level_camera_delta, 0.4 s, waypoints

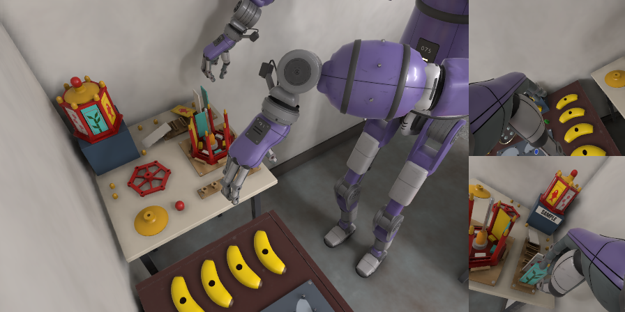R -116 667 958, -9 99 -4, -95 -10 -29, 16, tips 15 31 125, 24 62 126, 6 62 125, -10 40 66. L -13 518 409, 0 100 0, 79 0 62, 96, tips 15 12 123, 21 -106 124, 4 -106 125, -13 -107 122. Base. Camera 1632, -6 75 66, 100 8 0

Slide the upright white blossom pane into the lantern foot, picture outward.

R424529477501475499499t500500500i500500500m500500500r500500500 L500500500 B500500500
